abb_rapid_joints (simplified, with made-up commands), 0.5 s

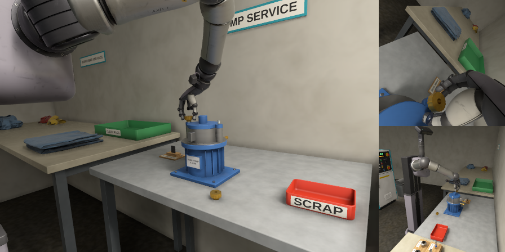R joints 114 42 46 96 145 42 112, 487 -82 202, 0 -2 -100, 7 100 -2, 37, tips 13 14 105, 20 64 106, 5 63 105, -8 34 55. Torso joints 823. Base. Camera -114 -596 292, 75 64 -15, 64 -76 -5
MoveAbsJ [114.1,42.2,46.2,95.6,145.0,41.5,111.9], v10, fine, tool0;
g_MoveTo 36.7;
Set_thumb [12.7,14.4,104.9];
Set_index [19.6,64.1,105.6];
Set_middle [5.4,63.3,105.4];
Set_ring [-8.0,33.9,55.4];
Set_torso [822.9];
Set_base [0.0,0.0,0.0];

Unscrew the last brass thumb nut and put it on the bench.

MoveAbsJ [121.7,42.0,37.1,103.9,141.7,26.3,130.4], v80, fine, tool0;
g_MoveTo 37.2;
Set_thumb [13.2,14.3,104.8];
Set_middle [5.5,63.5,105.4];
Set_ring [-8.0,34.0,55.6];
Set_base [-0.2,-0.1,0.0];
